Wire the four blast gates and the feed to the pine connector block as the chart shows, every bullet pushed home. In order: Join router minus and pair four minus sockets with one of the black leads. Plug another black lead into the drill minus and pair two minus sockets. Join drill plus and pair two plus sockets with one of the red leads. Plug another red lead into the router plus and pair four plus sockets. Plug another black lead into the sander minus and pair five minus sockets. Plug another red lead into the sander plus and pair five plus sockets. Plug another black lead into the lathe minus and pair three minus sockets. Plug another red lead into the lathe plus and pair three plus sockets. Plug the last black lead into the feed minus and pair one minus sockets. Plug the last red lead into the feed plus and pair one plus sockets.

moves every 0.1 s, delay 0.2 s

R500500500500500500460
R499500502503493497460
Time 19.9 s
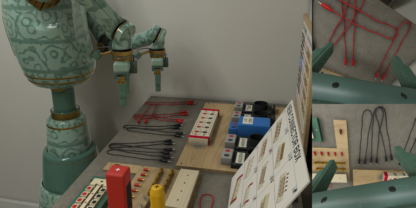C520 R475603550500600500501500600110e434497519 L501626650500600501500499600110e444586691

R498499504507483494460
R497500505509477491460 L499499500
R497502505508475489460
R497505507508475487488
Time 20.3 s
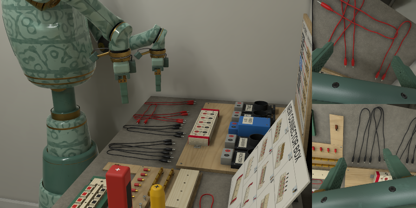C520 R474603551508599509480493598040e424502514 L501626650500600501500499600110e444586691

R498506507507475487500
R498508507506476486500
R497510506506476485500
R497512506505476484500
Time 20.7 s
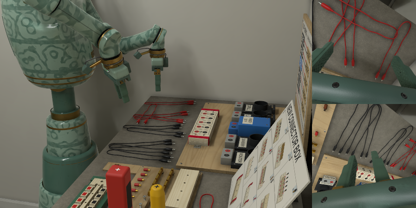C520 R474606554521595523445492583028e414508511 L501626650500600501500499600110e444586691

R497515505504477483500
R498513503503484487500
R499506501501493493500
R500500501500498498500
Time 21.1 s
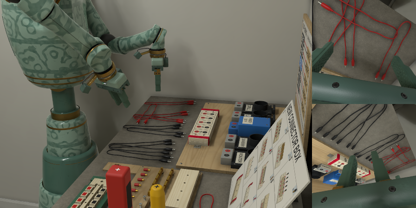C520 R473612555532587536422503562028e412511511 L501626650500600501500499600110e444586691

hold
hold
R499500500
Le503499504
Le507498511
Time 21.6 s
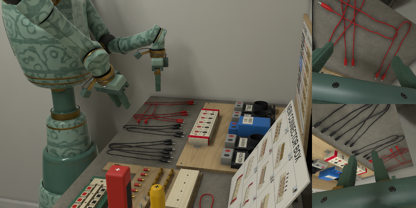C520 R473612556533587537421505561028e412511511 L501626650500600501500499600110e444586691

Le509497515
hold
hold
L499500500
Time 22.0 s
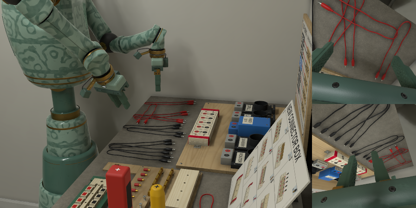C520 R473612556533587537421505561028e412511511 L501626650500600501500499600110e447585695

hold
hold
hold
B500498500
B499494499
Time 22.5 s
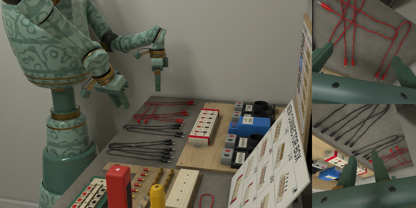C520 R473612556533587537421505561028e412512511 L501626650500600501500499600110e447585695

R500500499 B498488497
B498483496
B498477496
B497472495
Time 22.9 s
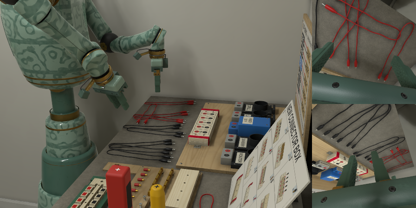C520 R471612551534587537421505561028e410512506 L500626645500600501501499600110e446585690

B496468494
B495464493
B495461492
B495459492
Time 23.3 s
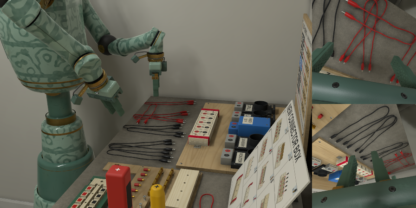C520 R468612536534587536422505563028e406512492 L499626630500600501503499600110e445585676

B494458492
B494457491
B495457491
B495457492
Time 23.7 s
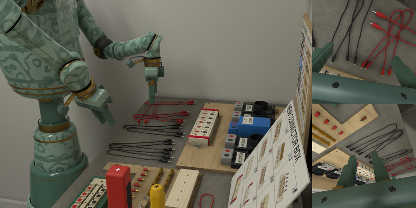C520 R462612514535587535424505565028e399512474 L495626606500600501506499600110e443585657

B495459492
B495462492
B495466493
B496470494
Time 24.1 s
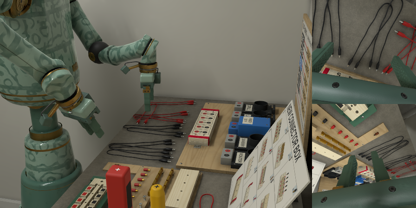C520 R457612497536587535425504566028e393512457 L492626589500600501508499600110e441585638

B497474495
B498479496
B498485497
B499491498
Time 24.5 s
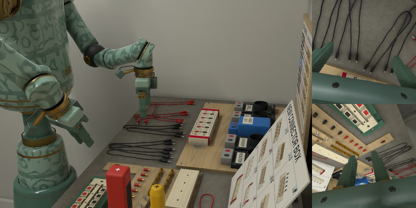C520 R452612484537587534426504568028e388512446 L489626575500600501509499600110e439585626

B499496499
hold
hold
hold
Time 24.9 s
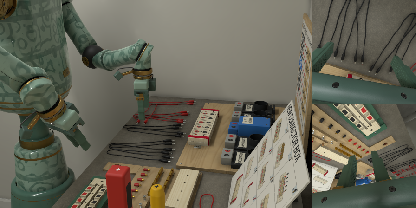C520 R452612482537587534427505568028e387512443 L489626574500600501510499600110e439585624

hold
L500499501
L504497503501503498500
L510494506502508496500
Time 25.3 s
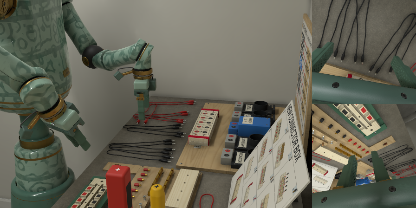C520 R452612482537587534427505568028e387512443 L489626574500600501510499599110e439585624

L518489510503514494500
L525483514505520492500e519490516
L530478518508525490500e523486520
L534474523510529489500e525483523
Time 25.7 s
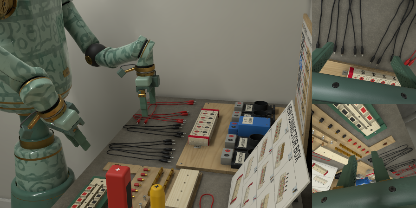C520 R452612482537587534427505568028e387512443 L498620578511599505533491594110e444583628

L538469527513534489500e527479527
L540465532517536489500e529474530
L540461536521538490500e529469533
L539457540525538492500e527465534
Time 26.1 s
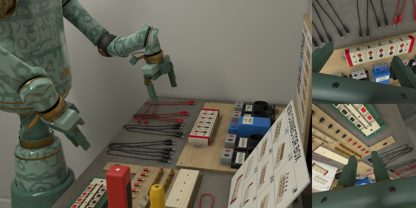C520 R452612483537587534427505568028e387512443 L513608588530594513566469568110e456574638

L537454543528538494500e524461535
L533454545530536497500e520459536
L530453549532534499500e515457537
L525454550532531501500e510457536
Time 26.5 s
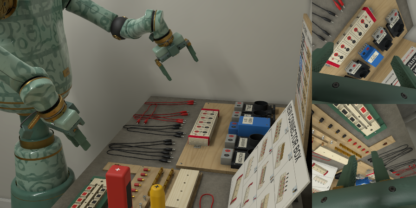C520 R452612482537587534427505568028e387512443 L529589605551582526584446507110e467557653

L520456551532527504500e505458535
L516458550531524506500e501460533
L512461548529521507500e497463531
L507466544526517507500e495468526
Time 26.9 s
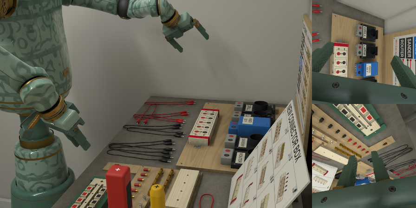C520 R452612483537587534427505568028e387512443 L539570626562569538576459449110e470540668

L503471539522513507500e494473521
L501475534519510507500e493478518
L500481527515508506500e493482515
L500486520511506505500e495487510
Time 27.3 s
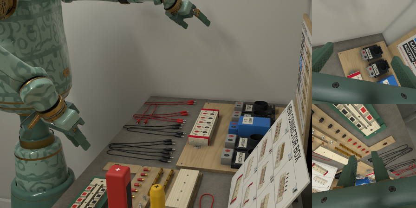C520 R452612483537587534427505568028e387512443 L542557643565560546564488424110e468528679

L500491513507503503500e496492507
L499496505
hold
L500500500500500500500
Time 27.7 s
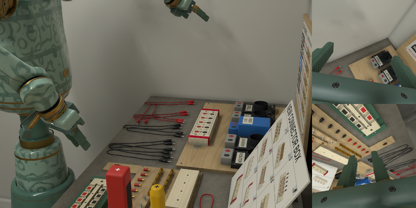C520 R452612483537587534427505568028e387512443 L542553649566557549560500420110e466524682

hold
R500499501 L500500500500500500460
R506494513497494496500 L499499500500500500460
R514486531493486490500 L499499500500500500460
R520480541490481486500 L500500501500500500460
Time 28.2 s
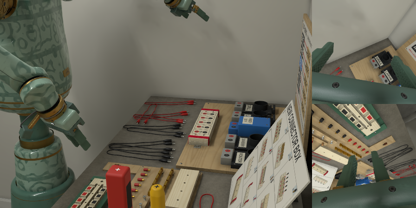C520 R453611485537587534425507565028e387512443 L542553649566557549560500420070e466524682

R522477543489481485500 L500500501500500500460
R522477543488481485500
R521478543487481486500
R521479544487481486500
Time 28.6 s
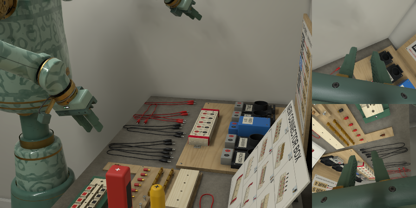C520 R461604500544584531414529543028e384530444 L542553649566557549560500420029e466524682

R521479543487481486500
R522478544486481486500
R521478544485482486500
R521478544485482487500
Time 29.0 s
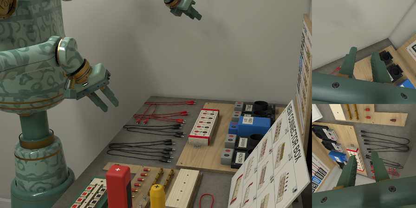C520 R471595518552581528415551510028e394557452 L542553649566557549560500420029e466524682

R521478543485482487500
R520479542484483487500
R520479543483483487500
R520479543483483488500
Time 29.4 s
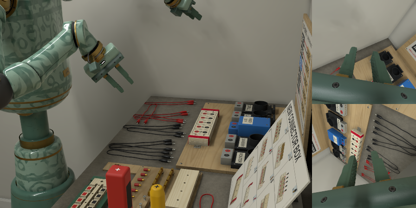C520 R481586536559577524428564474028e415569467 L542553649566557549560500420029e466524682

R520478543483483488500
R520478543483484488500
R520478543483484489500
R520479543482485489500e534488543
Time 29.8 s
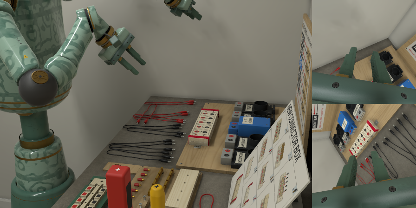C520 R491577554566572520449563441028e436568484 L542553649566557549560500420029e466524682

R520479543481485489500
R519479543481485489500
R520478543481485489500
R519479542481486490500
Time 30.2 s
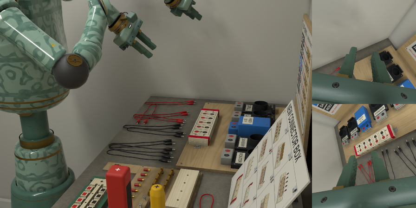C520 R501568572572567516474548416028e451561502 L542553649565557549560500420029e466524682

R519480541481486491500
R518481538482487491500
R516483534484489492500
R513485529486491493500
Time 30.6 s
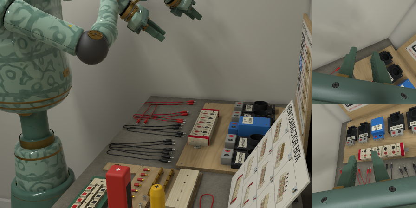C520 R510559590578562512498522402028e460548518 L542553649566557549560500420029e466524682

R511488524489493495500
R507492516493495497500
R503496506
hold
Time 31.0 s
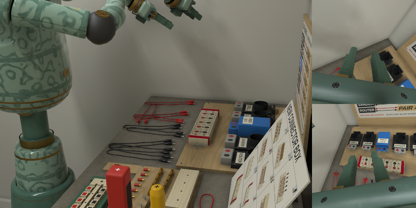C520 R516553602582557509511501401028e462539528 L542553649566557549560500420029e466524682

hold
hold
R500500500500500500500
hold
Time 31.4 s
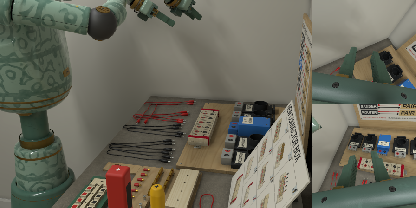C520 R517552602582557510512500401028e462539528 L542553649566557549560500420029e466524682

L499499500
hold
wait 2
R499502500 L499501500
R500505500e500507500 L499505500e500508500
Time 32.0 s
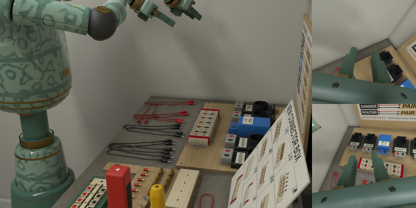C520 R517552602582557510512500401028e462539528 L542553649566557549560500420029e466524682

R500509500e501512500 L499509500e501515500
R500514500e502516500 L500514500e501520500
R500518500e502519500 L500518500e502523500
R500522500e502522500 L500522500e502526500
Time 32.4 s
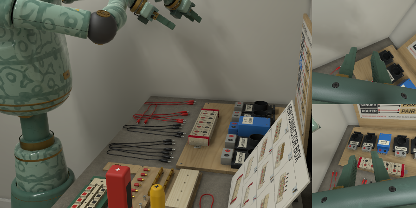C520 R517558602582557510512500401028e463544528 L542558649565557549560500420029e466529682

R499525500e502524499 L500525499e502528501
R499526500e502525499 L500526500e502528501
R500522500e503523500 L500522500e502525501
R500522500e503524500 L500522500e502525501
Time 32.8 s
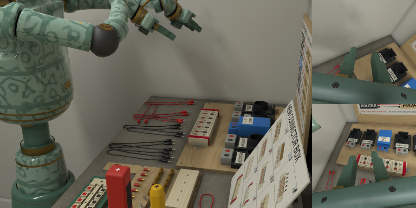C520 R517567602582557510512500401028e464554528 L542568649565557549560500420029e467541682

R499522500e503524500 L499522499e502525501
R499520499e503523500 L499520500e502524501
R500520499e503522500 L500520500e503524501
R500520500e504522500 L500520500500500501500e503523501
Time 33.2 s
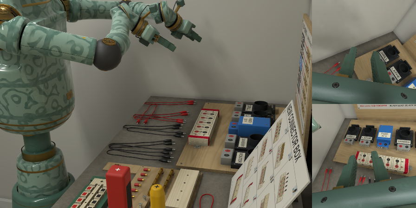C520 R517578602582557510512500401028e465564528 L542578649566557549560500420029e468551683

R500521500500500501500e504523501 L500521499e503524501
R499520500e504524501 L500521499e503524502
R500521500e504524501 L499521500e503524502
R500521500e504524501 L499520500e503524502
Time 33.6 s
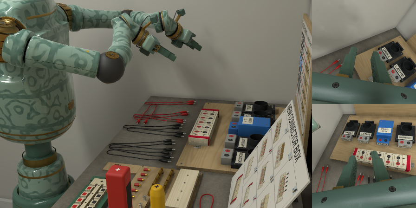C520 R517586602581558510512500401028e466574528 L543586649565558549560501420029e469562683

R500520500e504523501 L500520500e503523502
R499518500e504522501 L500519500e503522502
R499520500e504523500 L499520500e503523502
R500520500e505523500 L499520500e503523502
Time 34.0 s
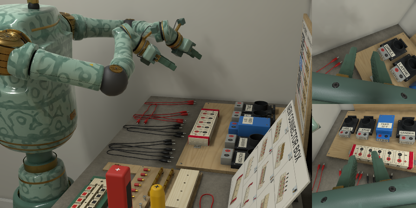C520 R517595602581558510512500401028e468584528 L543595649565558549560501420029e471571684

R500519500e505523501 L500520500e504522502
R499520500e505524501 L500520500e504523502
R499520499e505525501 L500519500e504523502
R500520500e505525501 L500519500e504523502
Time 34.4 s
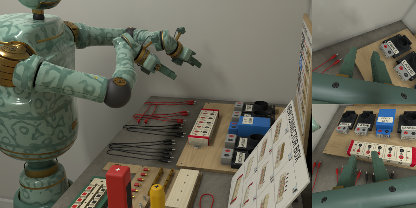C520 R517605602581558510512500401028e470594528 L542605649565558549560501420029e472581685

R500520500e505525502 L499520500e504523502
R499518500e505524502 L499519500e504522503
R499519500e505524502 L499519500e504522503
R499519500e505524502 L499518500e505521502
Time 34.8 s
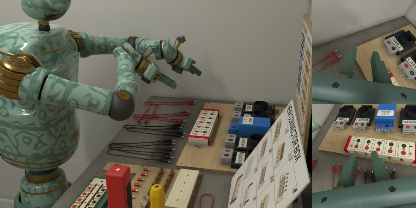C520 R517612602581558510512500401028e472604529 L542613649565558549560501420029e474591686

R499517500e505525503 L500517500e505520503
R499513500500500499500e506524504 L500513500e506518503
R499509500e505518504 L499508500500500499500e505514502
Re502510502 L499504500
